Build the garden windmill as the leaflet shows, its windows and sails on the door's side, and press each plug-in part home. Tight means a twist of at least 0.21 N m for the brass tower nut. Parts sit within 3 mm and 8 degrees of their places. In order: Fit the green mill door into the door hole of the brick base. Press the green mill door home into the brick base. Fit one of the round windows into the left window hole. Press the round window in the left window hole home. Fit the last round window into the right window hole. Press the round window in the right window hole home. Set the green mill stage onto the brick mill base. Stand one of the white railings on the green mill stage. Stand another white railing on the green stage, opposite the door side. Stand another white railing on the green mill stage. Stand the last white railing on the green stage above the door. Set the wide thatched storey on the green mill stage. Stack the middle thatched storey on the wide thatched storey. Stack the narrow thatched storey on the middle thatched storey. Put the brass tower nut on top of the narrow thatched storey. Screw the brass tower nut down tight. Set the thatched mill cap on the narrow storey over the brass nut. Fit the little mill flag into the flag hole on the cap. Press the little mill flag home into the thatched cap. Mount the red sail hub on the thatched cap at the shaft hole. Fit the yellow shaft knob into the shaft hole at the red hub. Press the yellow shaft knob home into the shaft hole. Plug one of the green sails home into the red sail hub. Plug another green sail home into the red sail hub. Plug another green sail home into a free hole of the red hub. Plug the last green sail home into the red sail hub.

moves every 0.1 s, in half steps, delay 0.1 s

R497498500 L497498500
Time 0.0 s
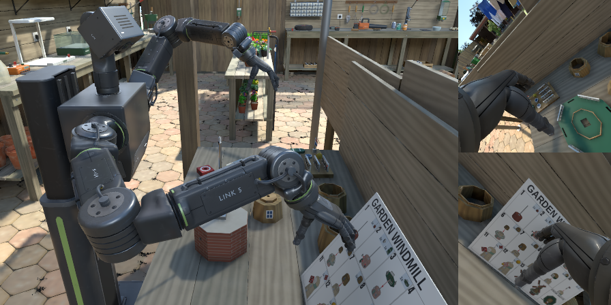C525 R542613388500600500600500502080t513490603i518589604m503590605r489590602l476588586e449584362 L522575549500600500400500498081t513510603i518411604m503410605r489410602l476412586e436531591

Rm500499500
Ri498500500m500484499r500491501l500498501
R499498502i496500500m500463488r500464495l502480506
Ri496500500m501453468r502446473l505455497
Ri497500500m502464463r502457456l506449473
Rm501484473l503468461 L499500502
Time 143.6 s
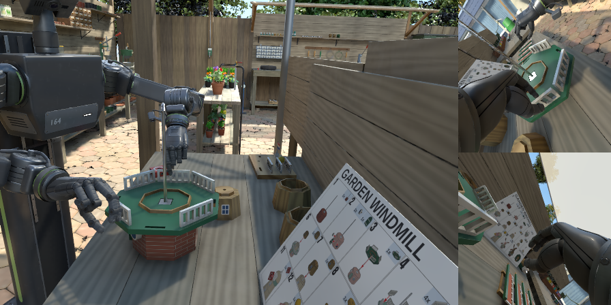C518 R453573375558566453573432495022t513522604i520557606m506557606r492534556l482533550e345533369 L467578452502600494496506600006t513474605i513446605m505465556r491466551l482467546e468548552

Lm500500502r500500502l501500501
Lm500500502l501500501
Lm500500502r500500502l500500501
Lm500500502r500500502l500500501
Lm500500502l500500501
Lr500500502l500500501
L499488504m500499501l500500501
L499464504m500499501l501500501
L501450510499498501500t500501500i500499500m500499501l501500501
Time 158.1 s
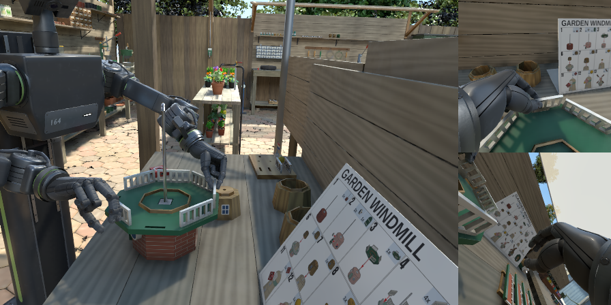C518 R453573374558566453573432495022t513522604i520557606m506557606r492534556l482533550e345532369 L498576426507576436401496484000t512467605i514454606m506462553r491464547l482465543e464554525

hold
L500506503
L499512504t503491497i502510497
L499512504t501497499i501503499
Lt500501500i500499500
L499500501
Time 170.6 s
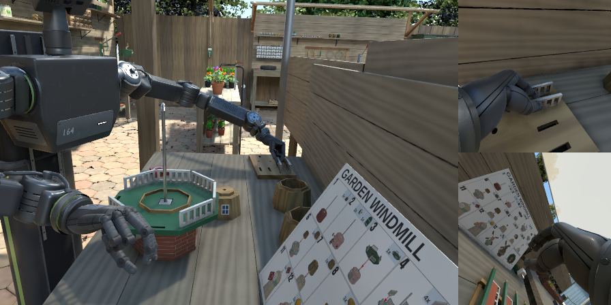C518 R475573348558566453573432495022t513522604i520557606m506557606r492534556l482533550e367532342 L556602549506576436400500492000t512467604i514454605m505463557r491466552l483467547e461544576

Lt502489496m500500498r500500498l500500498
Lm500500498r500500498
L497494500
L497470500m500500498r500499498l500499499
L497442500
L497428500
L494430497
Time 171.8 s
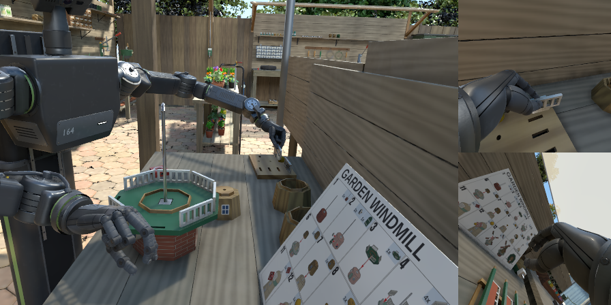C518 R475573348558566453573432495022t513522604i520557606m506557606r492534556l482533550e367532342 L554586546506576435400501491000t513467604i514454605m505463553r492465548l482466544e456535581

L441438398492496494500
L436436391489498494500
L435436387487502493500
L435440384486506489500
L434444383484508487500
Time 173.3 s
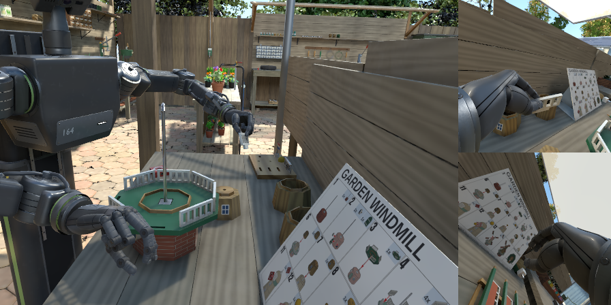C518 R475573348558566453573432495022t513522604i520557606m506557606r492534556l482533550e367532342 L515557475501550413406529516000t513467604i514454605m505463553r492465548l482466544e457534581

L436486377487554484500
L438490375494556486500
L436492374499560487500
L436496374506562489500
L438500373511564489500
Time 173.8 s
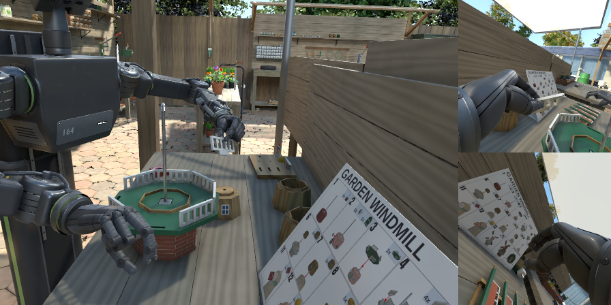C518 R475573348558566453573432494022t513522604i520557606m506557606r492534556l482533550e367532342 L501555448472544415422541547000t513467604i514454605m505463553r492465548l482466544e472539567

L438504373518564490500
L438510373527560490500
L438514375534558489500
L439518377541554487500e533386309
L439520380547550487500e507394298
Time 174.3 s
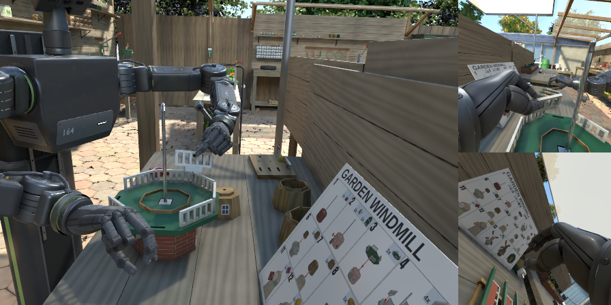C518 R475573348558566453573432494022t513522604i520557606m506557606r492534556l482533550e367532342 L487557422441556441454537581000t513467604i514454605m505463553r492465548l482466544e490522537

L439524383550546487500
L441524390548542486500
L451522411538534487500
L463520435530524490500
L477522460517514494500
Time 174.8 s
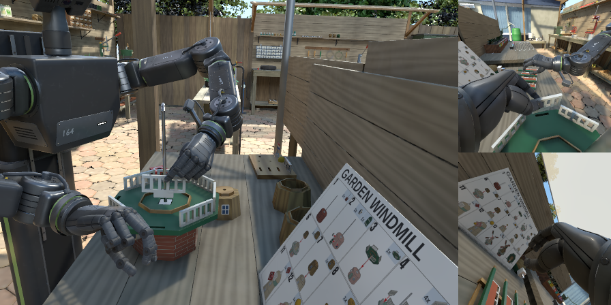C518 R474573348558566453573432494022t513522604i520557606m506557606r492534556l482533550e366533343 L475562399434574485487509599000t513467604i514454605m505463553r492465548l482466544e487505496

L486528477510508496500
L492544492
L496552499501502499500
L496542501
L497524503
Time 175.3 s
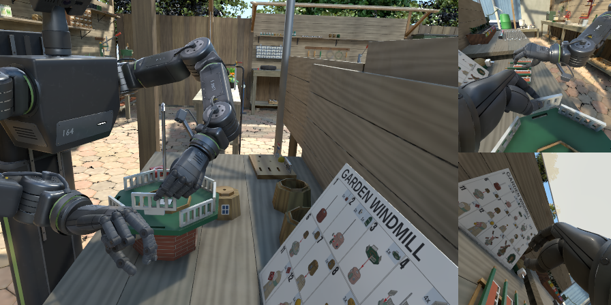C518 R475573348558566453573432494022t513522604i520557606m506557606r492534556l482533550e366533342 L472570394435576496494500600000t513467604i514454605m505463553r492465548l482466544e484507485

hold
hold
L500498503
hold
L500502503500498500500
L500508503499496501500
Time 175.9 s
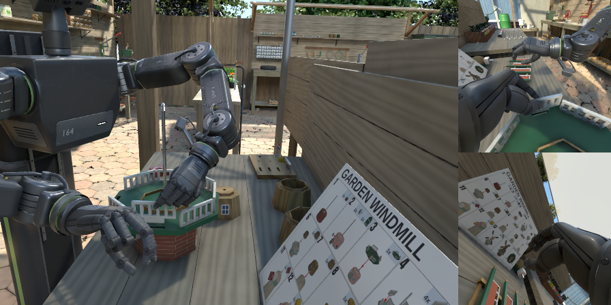C518 R474573348558566453573432494022t513522604i520557606m506557606r492534556l482533550e366533342 L472573394435576496494500600000t513467604i514454605m505463553r492465548l482466544e484510485

L500510503
L500510503
L500508503
L497510503
L497510503499500499500
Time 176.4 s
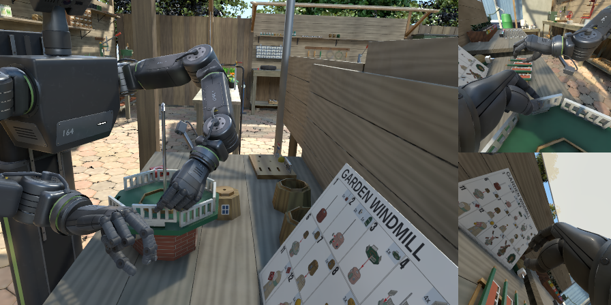C518 R475573348558566453573432494022t513522604i520557606m506557606r492534556l482533550e366533342 L472575394435576495493501600000t513467604i514454605m505463553r492465548l482466544e485511485

hold
hold
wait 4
L500498506
hold
hold
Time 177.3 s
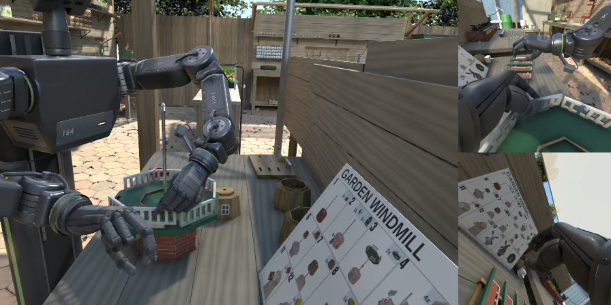C518 R475573348558566453573432494022t513522604i520557606m506557606r492534556l482533550e366533342 L472576394435576494493501600000t513467604i514454605m505463553r492465548l482466544e485512485

hold
hold
L499506501
L499512501t501492497i501508497r500499499l500499499
L500512503t500497499i500503499l500499500
Lt500501500i500499500r500501500l500500501
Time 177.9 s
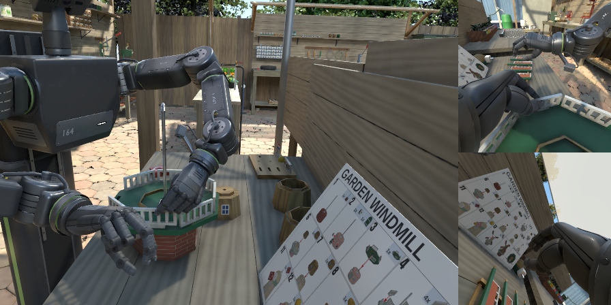C518 R474573348558566453573432494022t513522604i520557606m506557606r492534556l482533550e366533342 L472577394435576494493501600000t513467604i514454605m505463553r492465548l482466543e485513485

Lt500501500i500499500r500501501l500501501
L497500503t500502500i500498500
Lt500502500i499498500
Lt500504500i499495500m500500501r500500501
Lt500504500m500501504r500500503l500500502
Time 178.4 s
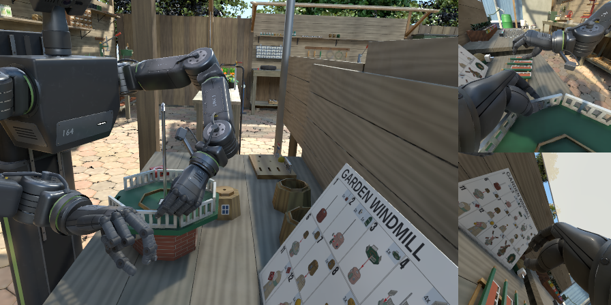C518 R475573348558566453573432494022t513522604i520557606m506557606r492534556l482533550e366533342 L472578394435576494493501600001t512470604i513451605m505463553r492466548l481466544e485513485

Lt500504500r500501503l501500503
Lm500501506r500501503
Lr500500504
Lm500500504l500500501
L500498503l500500501
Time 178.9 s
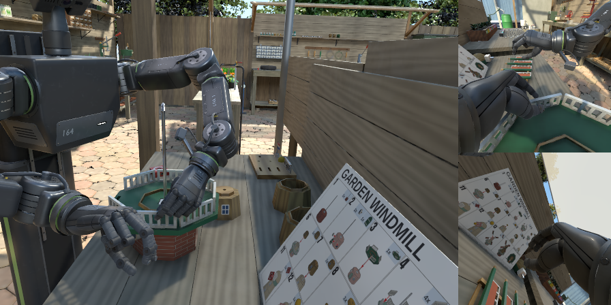C518 R475573348558566453573432494022t513522604i520557606m506557606r492534556l482533550e366533342 L472578394435576494493501600007t512475604i513447605m505464559r492467553l482466547e485513485

Lm500500502r500500502l500500501
Lm500499501r500500501l500500501
Ll500500501
Ll500500501
L503486503
L511464506l500500501
L520446511497496500500t500501500i500499500l500501501
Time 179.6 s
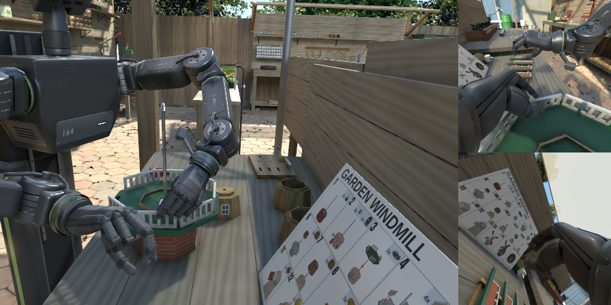C518 R475573348558566453573432494022t513522604i520557606m506557606r492534556l482533550e366533342 L472577394435576494493501600007t512475604i513447605m505463562r492466555l482466549e485513485

L527440521496494499500
L531446534492488497500
L535454552486484494500
L542460574479476493500
L551464599470466490500
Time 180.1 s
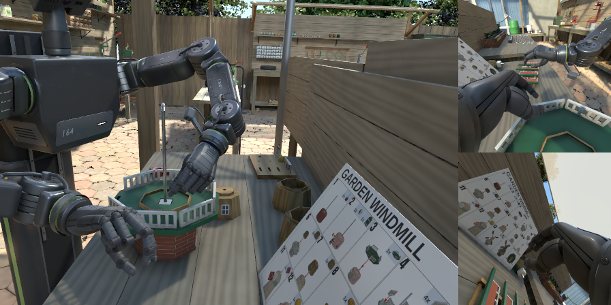C518 R475573348558566453573432494022t513522604i520557606m506557606r492534556l482533550e366533342 L479567400438577485485507599009t512476604i513446605m505463562r492466555l482467550e487506493

L559464616467460487500
L561466626466456486500
L562470627469454486500
L562476627473450484500
L564482629477448483500
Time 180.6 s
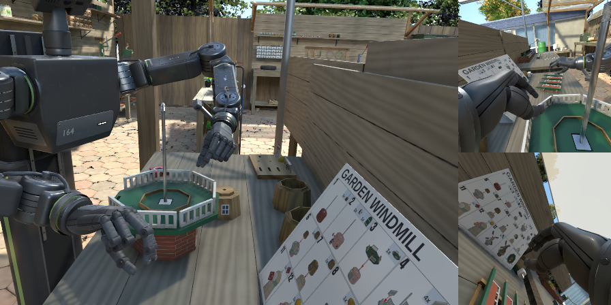C518 R475573348558566453573432495022t513522604i520557606m506557606r492534556l482533550e366533343 L492560423455575451459532585009t512476604i513446605m505463562r492466555l482467550e490508528

L564486629483448483500
L564492629489448483500
L564496626493446484500
L564500626497446486500
L565504625501446490500e433510583
